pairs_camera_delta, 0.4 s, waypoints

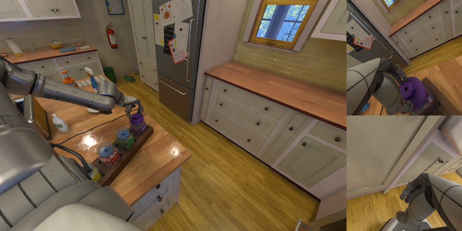R 221 1073 477, 0 76 65, -23 63 -74, 30, tips 15 28 134, 25 74 135, 6 74 135, -11 74 131. L -224 -4 795, -1 77 64, -55 53 -65, 50, tips 13 -17 134, 26 -84 136, 6 -84 135, -11 -44 71. Base. Head 35 40. Camera 1600, 0 -76 -64

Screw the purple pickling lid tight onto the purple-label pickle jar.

R: position x=+0 y=+0 z=+0 grip=-1 thumb thumb_x=+0 thumb_y=+0 thumb_z=+0 index index_x=+0 index_y=+0 index_z=+0 | L: position x=+1 y=+0 z=+1 rotation rx=+0.6 ry=-27.5 rz=-23.6 grip=-1 thumb thumb_x=+0 thumb_y=+0 thumb_z=+0 index index_x=+0 index_y=+0 index_z=+0 middle middle_x=+0 middle_y=+0 middle_z=+0 ring ring_x=+0 ring_y=+0 ring_z=+0 | base forward=+0 left=+0 turn_left=+0.0
